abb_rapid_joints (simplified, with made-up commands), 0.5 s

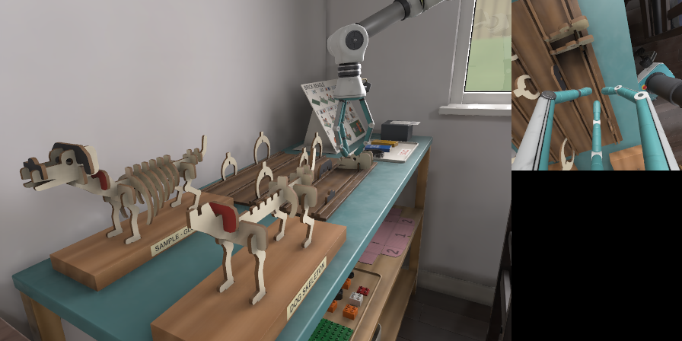R joints 67 105 -93 114 -94 65 88, 259 -485 101, -3 3 -100, -21 98 4, 23, tips 0 -18 200, 15 9 200, -16 9 199. Torso joints 457. Base. Camera 471 459 342, 6 -95 -29, -100 -4 -5
MoveAbsJ [66.6,104.6,-93.0,114.5,-93.6,65.4,87.9], v10, fine, tool0;
g_MoveTo 22.9;
Set_thumb [0.0,-17.8,199.9];
Set_index [15.2,9.0,200.0];
Set_middle [-15.7,9.1,199.4];
Set_torso [456.7];
Set_base [0.0,0.0,0.0];

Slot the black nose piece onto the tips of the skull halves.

MoveAbsJ [65.6,94.0,-90.4,118.2,-99.8,68.0,78.5], v150, fine, tool0;
Set_thumb [0.0,-17.8,199.8];
Set_index [15.7,9.1,199.9];
Set_middle [-16.0,9.3,199.5];
Set_base [0.0,0.1,0.0];
